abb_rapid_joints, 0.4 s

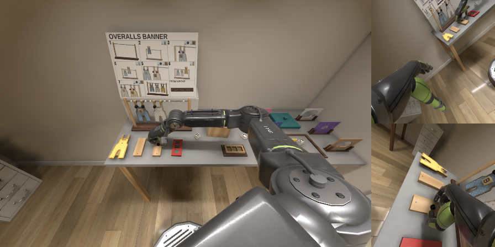R joints 66 44 -82 99 64 -48 13, 508 -108 22, 0 0 -100, 70 71 0, 14, tips 17 26 106, 17 68 108, 6 43 74, -9 40 66, -21 39 60. L joints 137 107 -108 104 106 -89 -32, 328 483 239, 0 -1 -100, -81 58 -1, 96, tips 15 12 123, 21 -106 124, 4 -106 125, -13 -107 122, -28 -104 102. Torso joints 439. Base. Head -30 44. Camera 93 -39 562, 62 -36 -69, -49 -87 0
T_ROB_R: MoveAbsJ [66.4,43.6,-82.2,99.3,64.1,-47.9,13.2], vmax, fine, tool0;
T_ROB_R: g_MoveTo 14.1;
T_ROB_R: Set_thumb [17.5,26.2,106.4];
T_ROB_R: Set_index [17.4,67.6,108.2];
T_ROB_R: Set_middle [6.2,43.2,74.0];
T_ROB_R: Set_ring [-9.5,40.2,66.0];
T_ROB_R: Set_little [-21.1,39.4,59.5];
T_ROB_L: MoveAbsJ [136.9,106.6,-107.6,104.2,106.1,-88.7,-31.8], vmax, fine, tool0;
T_ROB_L: g_MoveTo 96.0;
T_ROB_L: Set_thumb [15.0,12.0,123.1];
T_ROB_L: Set_index [21.1,-105.6,124.2];
T_ROB_L: Set_middle [4.0,-106.2,125.3];
T_ROB_L: Set_ring [-12.5,-106.9,121.5];
T_ROB_L: Set_little [-28.1,-104.4,102.2];
Set_torso [439.0];
Set_base [0.0,0.0,0.0];
Set_head [-29.6,44.0];

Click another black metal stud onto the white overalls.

T_ROB_R: MoveAbsJ [65.6,42.6,-82.4,96.6,64.8,-46.4,10.9], vmax, fine, tool0;
T_ROB_R: g_MoveTo 14.2;
T_ROB_R: Set_thumb [17.5,26.2,107.1];
T_ROB_R: Set_index [17.3,67.6,108.2];
T_ROB_R: Set_middle [6.2,43.6,73.3];
T_ROB_R: Set_ring [-9.5,40.3,65.4];
T_ROB_R: Set_little [-21.3,39.6,58.8];
Set_base [0.2,-0.1,0.0];
